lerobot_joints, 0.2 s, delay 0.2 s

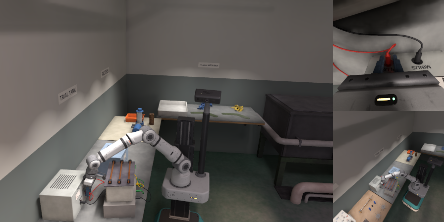R joints 52 40 74 -7 56 -145, 462 -543 55, 2 -19 -98, 99 12 0, 24. Torso joints 339. Base. Camera 1695 119 1048, -94 -14 -31, -16 99 4
{"j1.pos": 51.6, "j2.pos": 39.9, "j3.pos": 74.5, "j4.pos": -7.2, "j5.pos": 56.2, "j6.pos": -145.1, "grip.pos": 22, "t1.pos": 339.0, "forward.pos": 0.0, "left.pos": 0.0, "turn_left.pos": 0.0}

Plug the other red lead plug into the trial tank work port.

{"j1.pos": 51.4, "j2.pos": 36.6, "j3.pos": 75.1, "j4.pos": -7.1, "j5.pos": 59.5, "j6.pos": -142.8, "grip.pos": 22, "t1.pos": 339.1, "forward.pos": 0.0, "left.pos": 0.0, "turn_left.pos": 0.0}
